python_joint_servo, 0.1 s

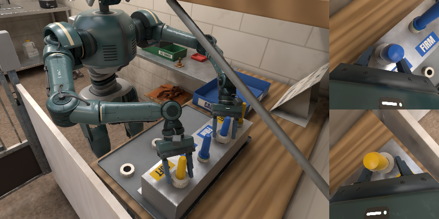R joints 75 29 -82 81 -135 83 84, 625 -196 142, 48 -26 -84, -50 -87 -2, 63. L joints 82 27 -92 70 -89 50 -13, 632 75 142, 33 -42 -84, -80 -60 -1, 63. Torso joints 472. Base. Camera 844 -551 690, -52 62 -58, 75 67 5
right.servo_j([1.316, 0.508, -1.433, 1.409, -2.360, 1.450, 1.458])
right.gripper.move(0.063)
left.servo_j([1.435, 0.472, -1.604, 1.219, -1.545, 0.880, -0.225])
left.gripper.move(0.063)
torso.move(0.472)
base.move(0.000, 0.000, 0.000)

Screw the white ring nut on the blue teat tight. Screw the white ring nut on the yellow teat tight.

right.servo_j([1.306, 0.616, -1.437, 1.495, -2.300, 1.262, 1.165])
left.servo_j([1.461, 0.475, -1.661, 1.345, -1.843, 0.868, 0.369])
torso.move(0.473)
